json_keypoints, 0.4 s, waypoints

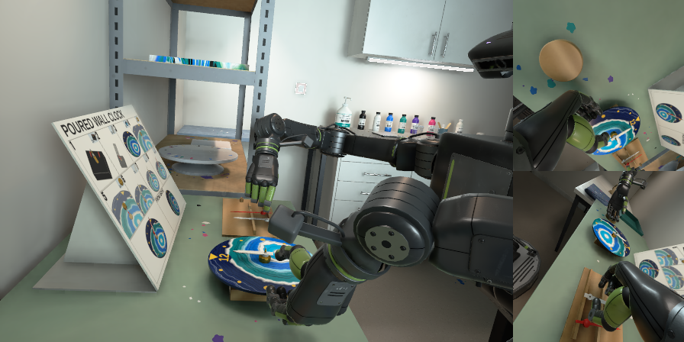R 467 -204 882, -1 0 -100, 17 99 0, 11, tips 18 29 107, 18 65 108, 6 43 74, -10 40 66, -21 39 60. L 495 168 926, 24 -94 -25, -10 -28 95, 35, tips 15 -23 124, 21 -72 125, 4 -74 126, -12 -76 122, -27 -80 110. Base. Camera 589 604 1181, -11 -97 -24, -99 9 9
{"right": {"points": [467.2, -204.2, 1002.2, 464.0, -218.9, 882.2, 469.2, -188.7, 882.3], "thumb": [17.5, 28.5, 106.9], "index": [17.5, 65.2, 108.2], "middle": [6.3, 43.1, 73.9], "ring": [-9.7, 39.9, 66.0], "little": [-20.9, 38.6, 59.7]}, "left": {"points": [466.1, 280.2, 956.3, 492.7, 160.0, 952.5, 498.2, 175.6, 899.8], "thumb": [15.1, -22.9, 124.0], "index": [20.8, -72.4, 125.1], "middle": [4.1, -73.8, 125.5], "ring": [-12.1, -75.9, 121.7], "little": [-27.3, -79.9, 109.6]}, "base": [0.0, 0.0, 0.000]}

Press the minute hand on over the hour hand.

{"right": {"points": [467.4, -203.1, 1000.7, 464.2, -217.7, 880.6, 469.4, -187.5, 880.7], "thumb": [17.5, 27.8, 106.8], "index": [17.5, 65.1, 108.1], "middle": [6.3, 43.6, 73.5], "ring": [-9.8, 39.8, 66.1], "little": [-20.6, 38.6, 59.7]}, "left": {"points": [466.0, 280.0, 956.4, 492.6, 159.9, 952.4, 498.2, 175.4, 900.0], "thumb": [14.9, -22.8, 124.1], "index": [20.9, -72.3, 125.1], "middle": [4.1, -73.7, 125.9], "little": [-27.3, -80.0, 109.5]}}
